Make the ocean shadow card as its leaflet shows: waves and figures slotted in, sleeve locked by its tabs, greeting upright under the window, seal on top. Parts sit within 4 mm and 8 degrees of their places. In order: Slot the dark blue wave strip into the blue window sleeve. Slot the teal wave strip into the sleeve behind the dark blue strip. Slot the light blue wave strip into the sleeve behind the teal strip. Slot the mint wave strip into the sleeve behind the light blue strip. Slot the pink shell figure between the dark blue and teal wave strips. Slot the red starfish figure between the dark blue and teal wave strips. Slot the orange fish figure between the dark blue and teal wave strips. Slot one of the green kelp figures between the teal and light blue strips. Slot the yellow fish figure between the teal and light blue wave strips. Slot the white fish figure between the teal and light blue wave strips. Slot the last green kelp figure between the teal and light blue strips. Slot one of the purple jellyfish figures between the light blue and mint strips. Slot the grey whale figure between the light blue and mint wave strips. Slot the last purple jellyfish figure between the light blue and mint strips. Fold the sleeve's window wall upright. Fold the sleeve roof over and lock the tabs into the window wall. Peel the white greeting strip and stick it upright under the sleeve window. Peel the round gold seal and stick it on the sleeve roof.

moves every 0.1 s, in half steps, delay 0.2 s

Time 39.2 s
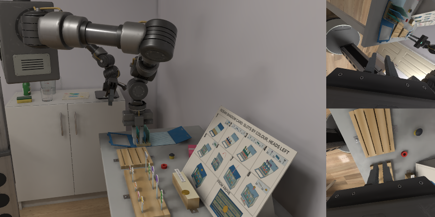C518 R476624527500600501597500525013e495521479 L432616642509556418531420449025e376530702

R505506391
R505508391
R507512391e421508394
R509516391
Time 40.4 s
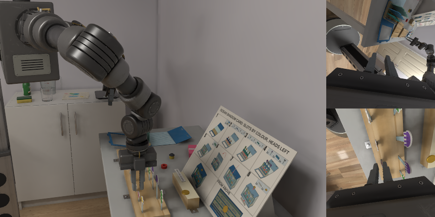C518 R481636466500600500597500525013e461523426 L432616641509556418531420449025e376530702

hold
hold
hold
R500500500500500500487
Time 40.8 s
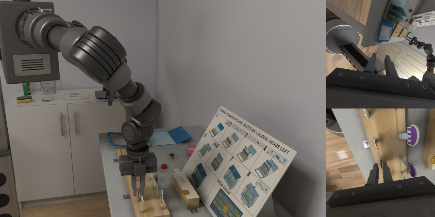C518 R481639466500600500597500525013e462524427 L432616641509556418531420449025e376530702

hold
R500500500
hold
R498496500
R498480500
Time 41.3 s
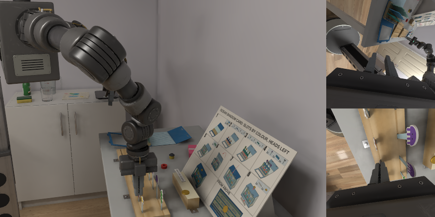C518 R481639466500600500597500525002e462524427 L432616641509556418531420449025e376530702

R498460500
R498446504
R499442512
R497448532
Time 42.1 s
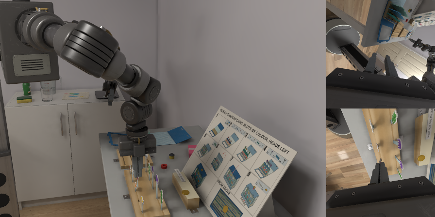C518 R480624472500600501597500525002e460521425 L432616641509556418531420449025e376530702

R487496613e586506593
R489496613
R487498611
R489498611
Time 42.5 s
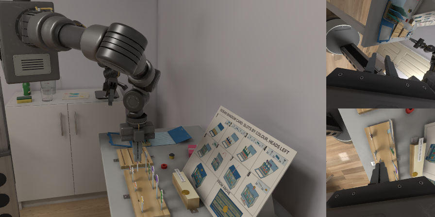C518 R478622494500600500597500525002e477522441 L432616642509556418531420449025e376530702

R489500613
R487502613
R487502613e538506629
R487500613
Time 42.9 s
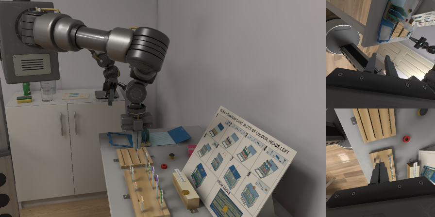C518 R476622518500600500597500525002e490526465 L432616641509556418531420449025e376530702

R489500611
R489502611500498500500
R489502611
R489502611
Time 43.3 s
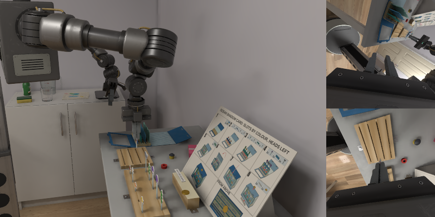C518 R474622541500600500597500525002e497527492 L432616642509556418531420449025e376530702

R487504611e489504607
R487506611e481504610
R489508611e474506606
R489510611e468510601
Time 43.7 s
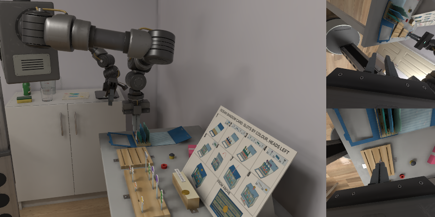C518 R471623564500600500597501525002e496529515 L432616642509556418531420449025e376530702

R489512611e463508595
R489516611
R488522605
R491528589
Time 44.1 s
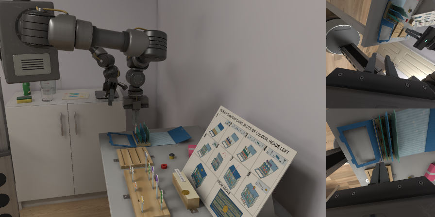C518 R469625588499600500597501526002e489530537 L432616642509556418531420449025e376530702

R493534567
R497534536
R499530514
R502518502
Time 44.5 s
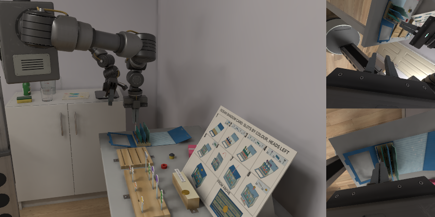C518 R467631607499600500597501525002e479535554 L432616642509556418531420449025e376530702

hold
R500500498
hold
hold
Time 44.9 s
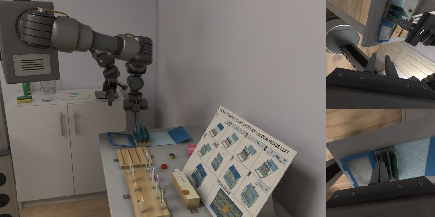C518 R467635609500600500597500526002e477538556 L432616641509556418531420449025e376530702

hold
R500500496
R500502496
R500506498
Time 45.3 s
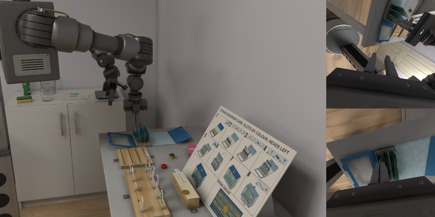C518 R467635608500600500597500526002e477538556 L432616642509556418531420449025e376530702

R500508500
R498510500
R500510500
R500508500
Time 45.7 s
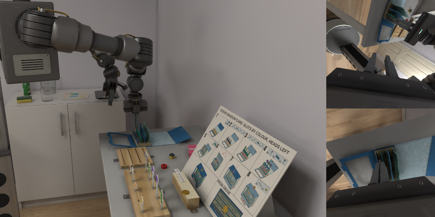C518 R467636608500600500597500526002e477538556 L432616642509556418531420449025e376530702

R500510500
R500514498
R500500500
hold
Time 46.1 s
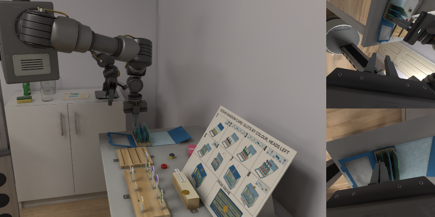C518 R467637608500600500597500526002e477539556 L432616641509556418531420449025e376530702

hold
hold
hold
hold
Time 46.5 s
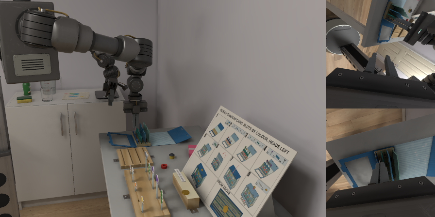C518 R467637608500600500597500525002e477539556 L432616642509556418531420449025e376530702

hold
R500494500
R500488500
R502488500
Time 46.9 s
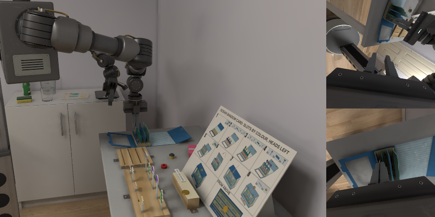C518 R467637608500600500597500526002e477539556 L432616641509556418531420449025e376530702

R500494498
hold
hold
hold
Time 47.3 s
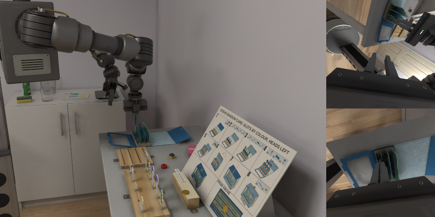C518 R467635608500600500597500525002e477538555 L432616642509556418531420449025e376530702

R500502500
R500506498
R498510498
R498510500
R500508500
R500508500
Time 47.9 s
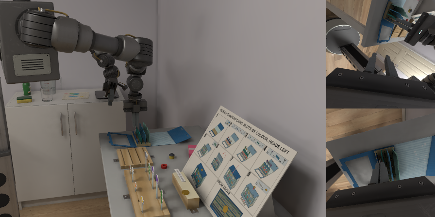C518 R467636608500600500597500526002e477539555 L432616642509556418531420449025e376530702

R500512500
R500514500
R502500500
hold
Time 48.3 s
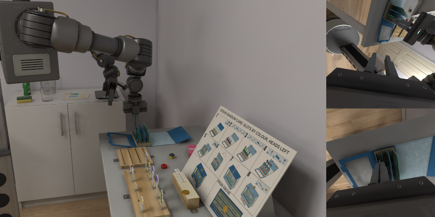C518 R466637608500600500597500526002e477540555 L432616641509556418531420449025e376530702

R502500500
hold
hold
hold
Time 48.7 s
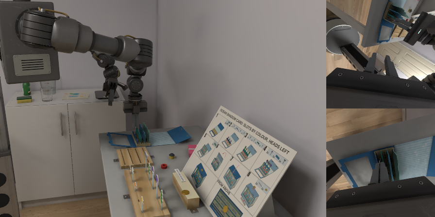C518 R467637608500600500597500526002e477539555 L432616642509556418531420449025e376530702

R500494500
R500488500
R500488500
hold
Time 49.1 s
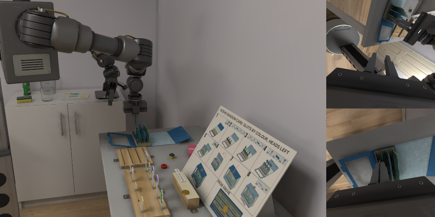C518 R466637608500600500597500526002e477539555 L432616642509556418531420449025e376530702

hold
hold
hold
R500504498
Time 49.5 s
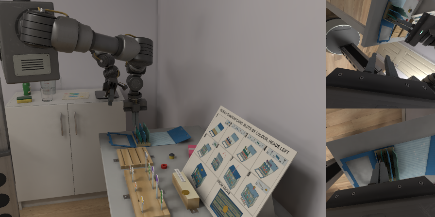C518 R466635608500600500597500525002e477538555 L432616642509556418531420449025e376530702

R500508498
R500510498
R500508500
R500508500
R500510500
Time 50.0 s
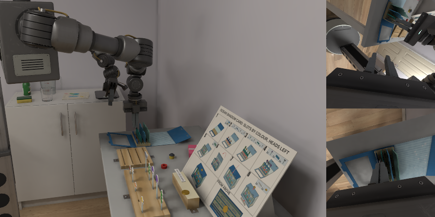C518 R466637608500600500597500526002e477539555 L432616642509556418531420449025e376530702

R500512500
R500500500
hold
hold
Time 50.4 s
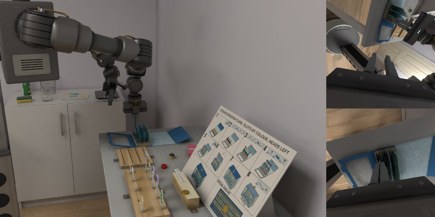C518 R466637608500600500597500525002e477540555 L432616641509556418531420449025e376530702

hold
hold
hold
hold
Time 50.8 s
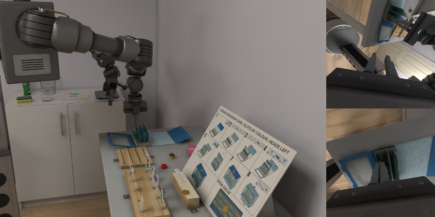C518 R466637608500600500597500525002e477540555 L432616642509556418531420449025e376530702

R502494500
R502488500
R500488500
hold
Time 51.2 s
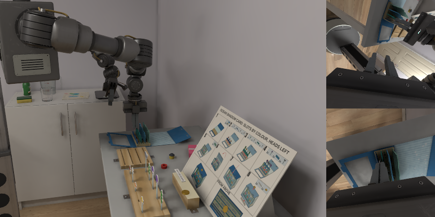C518 R466637608500600500597500526002e477540555 L432616642509556418531420449025e376530702

R500498498500498500500
hold
R500500500
hold
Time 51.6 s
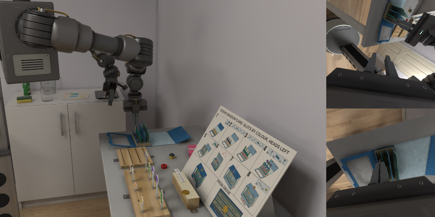C518 R466635608500600500597500526002e477539555 L432616642509556418531420449025e376530702

R498502498
R496504498
R498506498
R500506500
R500508500
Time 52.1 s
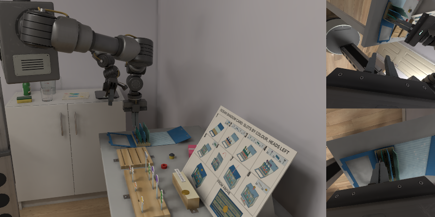C518 R466636608500600500596500526002e477539555 L432616642509556418531420449025e376530702

R500510500
R500512500
R500500500
hold
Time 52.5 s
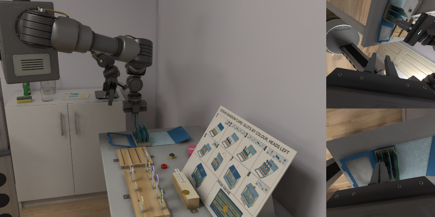C518 R466636608500600500596500526002e477539555 L432616641509556418531420449025e376530702

hold
hold
hold
hold
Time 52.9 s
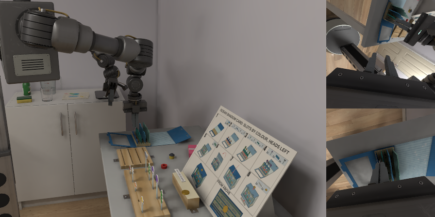C518 R466637608500600500596500526002e477540555 L432616642509556418531420449025e376530702

R500494498
R500490500
R500492500
R500496500
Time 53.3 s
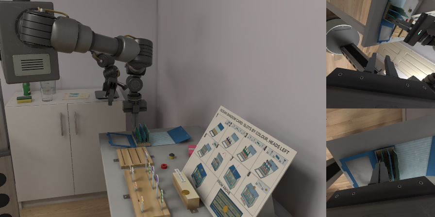C518 R466636608500600500596500526002e477539555 L432616641509556418531420449025e376530702

hold
hold
hold
R500502498
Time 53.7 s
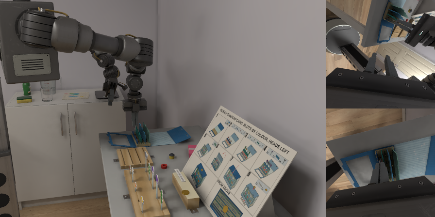C518 R466635608500600500596500526002e477539555 L432616642509556418531420449025e376530702

R500506498
R502508498
R502510498
R500510500
R500510500
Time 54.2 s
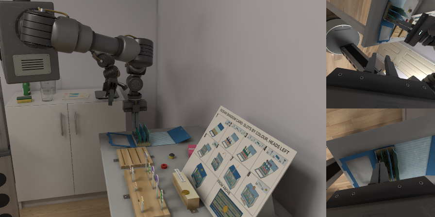C518 R466636608500600500596500526002e477539555 L432616642509556418531420449025e376530702

R500514500
R500500500
hold
hold
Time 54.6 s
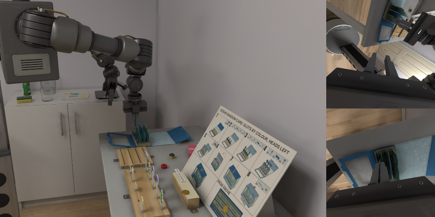C518 R466637608500600500596500526002e477540555 L432616641509556418531420449025e376530702

hold
hold
hold
R500494500
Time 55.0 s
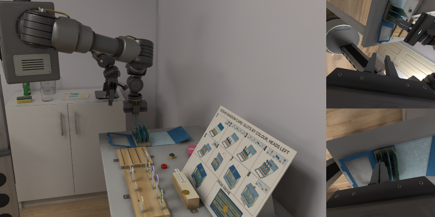C518 R467637608500600500596500526002e477540555 L432616642509556418531420449025e376530702

R500490500
hold
hold
hold
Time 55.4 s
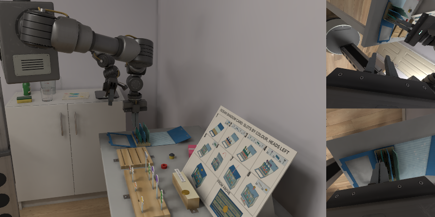C518 R466636608500600500596500526002e478539555 L432616642509556418531420449025e376530702

hold
R498500504
R498502504
R498504502
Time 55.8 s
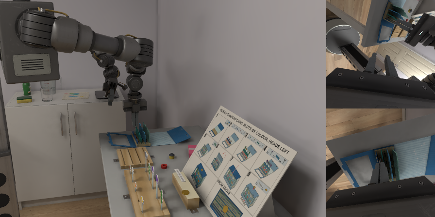C518 R466635607500600500596500526002e478539555 L432616642509556418531420449025e376530702

R500508500
R500508500
R500508500
R500510500
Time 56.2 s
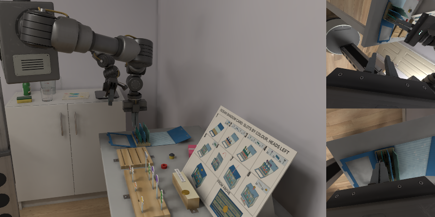C518 R466636608500600500596500526002e477540555 L432616642509556418531420449025e376530702

R500510498
R500500500
hold
hold
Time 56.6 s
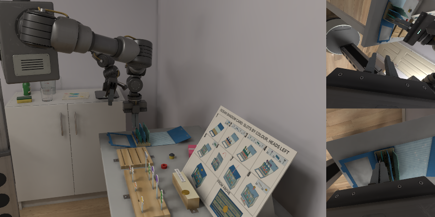C518 R466637608500600500597500526002e477540555 L432616641509556418531420449025e376530702

hold
hold
hold
R500500498
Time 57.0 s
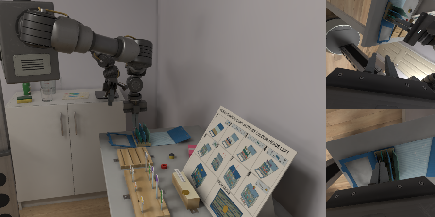C518 R466637608500600500596500526002e477540555 L432616642509556418531420449025e376530702

R500494498
R500488498
hold
hold
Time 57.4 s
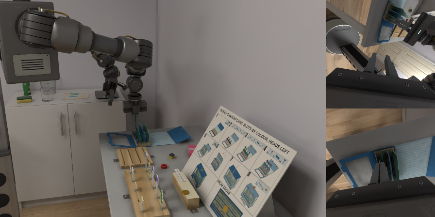C518 R466637608500600500596500526002e477540555 L432616642509556418531420449025e376530702

hold
L506504498502504494485
L512508495503508486500
L517512493504512478500
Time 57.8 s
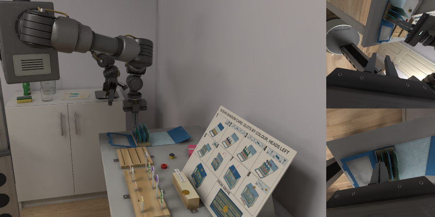C518 R466635608500600500596500526002e477539555 L432616642509556418531420449025e376530702

L521514492504516472500
L523516490503518468500
L523516490505518467500
L525516490505516467500
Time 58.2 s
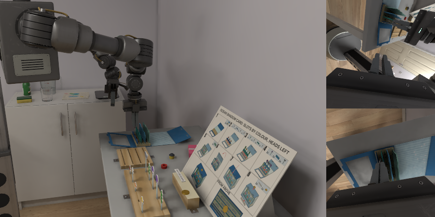C518 R466635608500600500596500526002e477539555 L435618640510556418514418445009e379531701

L525516490505516465500e509520491
L525518490505518465500e511522489
R500498500 L525516490505518467500
L525514490505518467500
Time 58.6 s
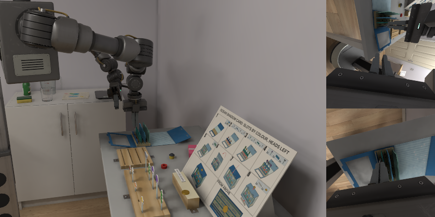C518 R466635608500600500596500526002e477539555 L440622638513556418487419442009e383534699

L523516490505516467500
L525516488503518468500
L523516490503518468500
L525516490505518467500
